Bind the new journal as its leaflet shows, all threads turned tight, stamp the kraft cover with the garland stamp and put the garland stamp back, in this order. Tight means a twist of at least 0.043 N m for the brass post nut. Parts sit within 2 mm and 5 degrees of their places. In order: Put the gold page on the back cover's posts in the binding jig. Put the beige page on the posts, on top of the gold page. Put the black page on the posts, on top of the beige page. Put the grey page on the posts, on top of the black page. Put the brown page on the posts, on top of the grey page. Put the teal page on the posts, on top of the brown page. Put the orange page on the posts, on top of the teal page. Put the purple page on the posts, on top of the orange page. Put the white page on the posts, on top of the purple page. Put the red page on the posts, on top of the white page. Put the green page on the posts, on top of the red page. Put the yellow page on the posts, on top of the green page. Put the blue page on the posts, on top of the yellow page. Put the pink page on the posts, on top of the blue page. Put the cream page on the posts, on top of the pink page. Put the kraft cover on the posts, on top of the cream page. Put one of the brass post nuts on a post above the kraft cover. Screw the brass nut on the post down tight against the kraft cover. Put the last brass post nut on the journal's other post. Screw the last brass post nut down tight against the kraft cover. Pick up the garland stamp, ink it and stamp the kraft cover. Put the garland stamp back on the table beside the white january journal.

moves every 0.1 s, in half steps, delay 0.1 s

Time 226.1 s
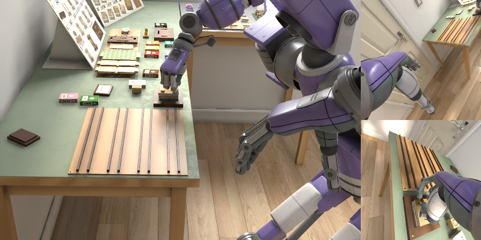C530 R500656577500600500445500416000t510537607i526555609m506544570r490541561e574573602 L541584373500600500590500457096t515512623i521394624m504394625r487393622e612588362

hold
Rt507506496i496494495
Ri496493495
Rt506506496
Rt506507497i498492496
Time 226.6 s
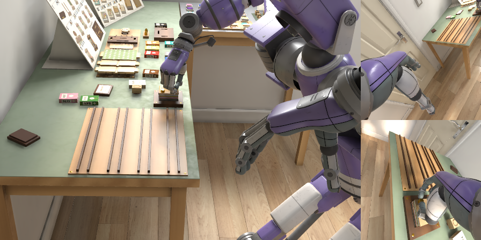C530 R500656577500600500445500416001t515535607i521558609m506544570r490541561e574573602 L541584373500600500590500457096t515512623i521394624m504394625r487393622e612588362

hold
Rt501499500i499500499
Rt500497500i499503499
Ri499504499
Rt497498499i502502499
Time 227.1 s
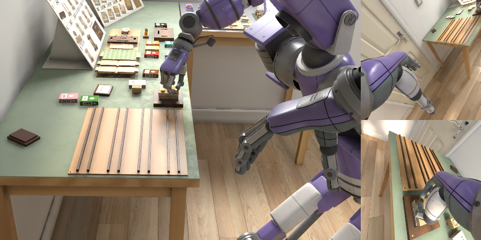C530 R500656577500600500445500416004t518533607i518560609m506544570r490541561e574573602 L541584373500600500590500457096t515512623i521394624m504394625r487393622e612588362

Rt493500500i506500500
Rt490501500i509497500
Rt490502500i507496500
Rt496503500i503495500
Rt502506499i498493498
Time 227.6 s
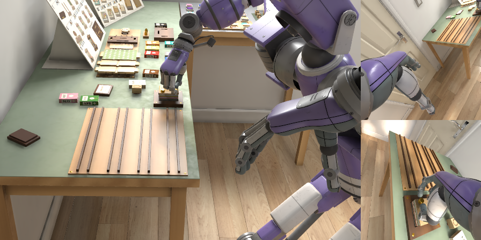C530 R500656577500600500445500416003t507533606i528558608m506544570r490541561e574573602 L541584373500600500590500457096t515512623i521394624m504394625r487393622e612588362

Rt506509498i495491497
Rt507507499i495493497
Rt506505498
R498502500
Rt506505497
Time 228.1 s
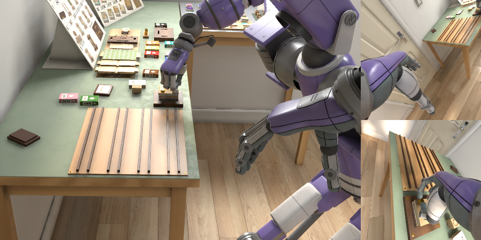C530 R500656577500600500445500416000t511536607i525555609m506544570r490541561e574573602 L541584373500600500590500457096t515512623i521394624m504394625r487393622e612588362

Rt506506497i496494496
Rt506506496
Rt506507496i496493495
Rt505507496i498493495
hold
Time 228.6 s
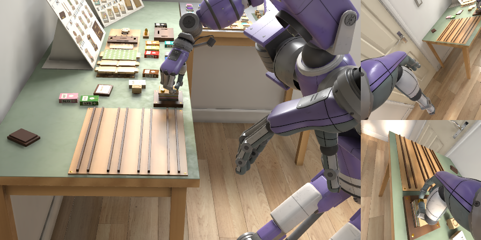C530 R499656577500600500445500416001t517535607i519557609m506544570r490541561e574573602 L541584373500600500590500457096t515512623i521394624m504394625r487393622e612588362

Rt501499500i500500499
Rt501498500i500502500
Rt501497500i499504500
Rt499498500i500503500
Rt495499500i504501500
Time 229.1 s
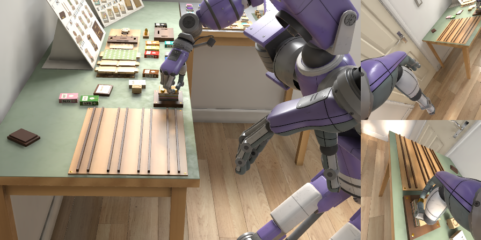C530 R499656577500600500445500416005t518532606i518560609m506544570r490541561e574573602 L541584373500600500590500457096t515512623i521394624m504394625r487393622e612588362

Rt491501500i508498500
Rt490502500i509496499
Rt493503500i505496499
Rt500505499i500494498
Rt505508498i496492497
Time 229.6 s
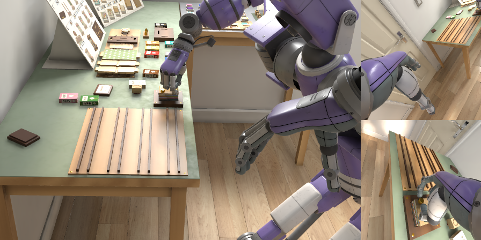C530 R499656577500600500445500416002t507534606i528557608m506544570r490541561e574573602 L541584373500600500590500457096t515512623i521394624m504394625r487393622e612588362

Rt507509498i495491497
Rt506506499i496494498
Rt506505498i496494497
Rt506505497i496494496
Rt506506497i496494496
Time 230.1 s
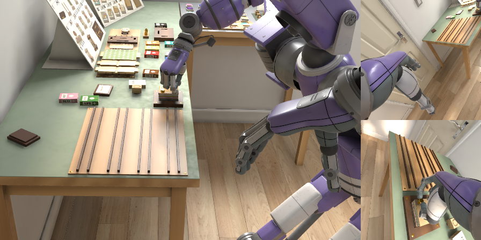C530 R499656577500600500445500416000t511536607i525555609m506544570r490541561e574573602 L541584373500600500590500457096t515512623i521394624m504394625r487393622e612588362

Rt506506497
Rt507506496i497493495
Ri497493496
Rt506507496
hold
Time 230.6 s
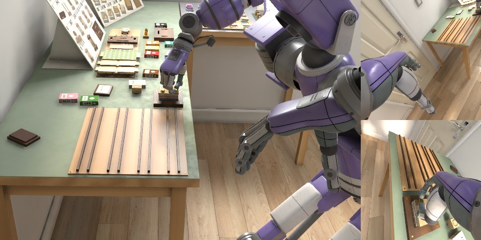C530 R499656577500600500445500416002t517534607i519557609m506544570r490541561e574573602 L541584373500600500590500457096t515512623i521394624m504394625r487393622e612588362

Rt501499499i500501499
Rt500498499i499504499
Ri500504499
Rt496499500i503502500
Rt492500501i507499500
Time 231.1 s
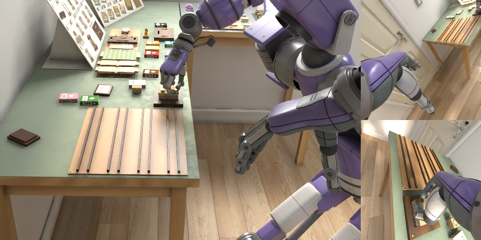C530 R500656577500600500445500416005t518532606i518561608m506544570r490541561e574573602 L541584373500600500590500457096t515512623i521394624m504394625r487393622e612588362

Rt489501501i509497500
R500500500t492502500i507496500
Rt497504499i502495499
Rt503507499i497493498
Rt506509498i494491497
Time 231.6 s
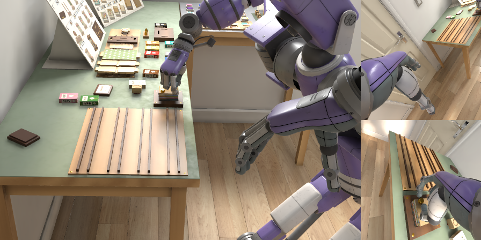C530 R500656577500600500445500416000t507535606i527556608m506544570r490541561e574573602 L541584373500600500590500457096t515512623i521394624m504394625r487393622e612588362

Rt507506499
hold
Rt506506497i497493496
Rt506506496
Rt506506496i496493495
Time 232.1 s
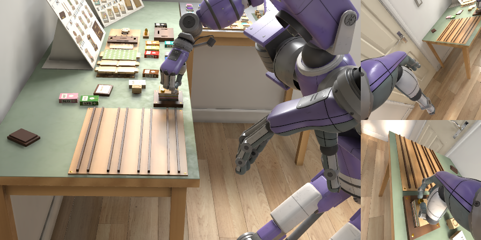C530 R499656577500600500445500416000t511536607i524556609m506544570r490541561e574573602 L541584373500600500590500457096t515512623i521394624m504394625r487393622e612588362

Rt506506496
Rt506507496
Rt505507496
Ri500492496
Rt501499500i499500499
